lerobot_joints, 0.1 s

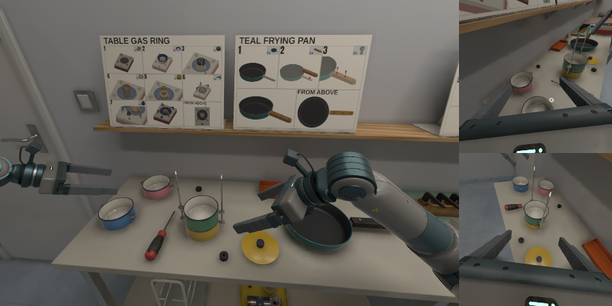R joints 62 34 -46 132 -110 83 22, 533 -18 181, 33 63 -71, 89 -46 0, 128. L joints 24 70 -7 95 -66 62 -43, 633 456 175, 57 -67 -47, -75 -66 5, 128. Torso joints 630. Base. Head 5 28. Camera 145 10 563, 88 8 -47, 9 -100 0
{"right_j1.pos": 62.0, "right_j2.pos": 33.6, "right_j3.pos": -46.5, "right_j4.pos": 132.0, "right_j5.pos": -109.8, "right_j6.pos": 83.4, "right_j7.pos": 21.8, "right_grip.pos": 100, "left_j1.pos": 23.8, "left_j2.pos": 69.9, "left_j3.pos": -6.8, "left_j4.pos": 95.2, "left_j5.pos": -65.7, "left_j6.pos": 62.5, "left_j7.pos": -42.7, "left_grip.pos": 100, "t1.pos": 630.2, "forward.pos": 0.0, "left.pos": 0.0, "turn_left.pos": 0.0, "pan.pos": 5.0, "tilt.pos": 28.1}

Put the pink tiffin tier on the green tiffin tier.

{"right_j1.pos": 61.3, "right_j2.pos": 37.0, "right_j3.pos": -44.4, "right_j4.pos": 131.1, "right_j5.pos": -104.4, "right_j6.pos": 81.5, "right_j7.pos": 15.4, "right_grip.pos": 100, "left_j1.pos": 36.7, "left_j2.pos": 62.6, "left_j3.pos": -15.6, "left_j4.pos": 86.8, "left_j5.pos": -74.5, "left_j6.pos": 69.7, "left_j7.pos": -44.0, "left_grip.pos": 100, "t1.pos": 630.2, "forward.pos": 0.1, "left.pos": -0.1, "turn_left.pos": 0.0, "pan.pos": 5.1, "tilt.pos": 28.1}
